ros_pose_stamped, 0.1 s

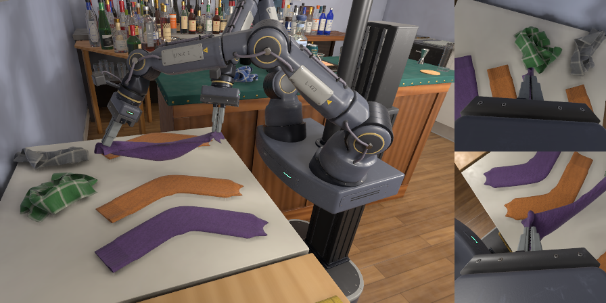R 374 -59 927, 26 39 -88, 83 -56 0, 3. L 680 -81 927, 53 5 -85, 10 -99 0, 3. Base. Camera 685 681 1301, -37 -79 -49, -91 40 4
right_pose: {position: {x: 0.3738, y: -0.0588, z: 0.9267}, orientation: {x: -0.856, y: -0.456, z: -0.214, w: 0.115}}
right_gripper: {position: 0.0028}
left_pose: {position: {x: 0.6795, y: -0.0810, z: 0.9269}, orientation: {x: -0.960, y: -0.050, z: -0.275, w: 0.014}}
left_gripper: {position: 0.0030}
base: {forward: 0.0000, left: 0.0000, turn_left: 0.000}

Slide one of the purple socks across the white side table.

right_pose: {position: {x: 0.3738, y: -0.0583, z: 0.9268}, orientation: {x: -0.856, y: -0.456, z: -0.214, w: 0.116}}
right_gripper: {position: 0.0000}
left_pose: {position: {x: 0.6795, y: -0.0803, z: 0.9268}, orientation: {x: -0.960, y: -0.050, z: -0.275, w: 0.015}}
left_gripper: {position: 0.0000}
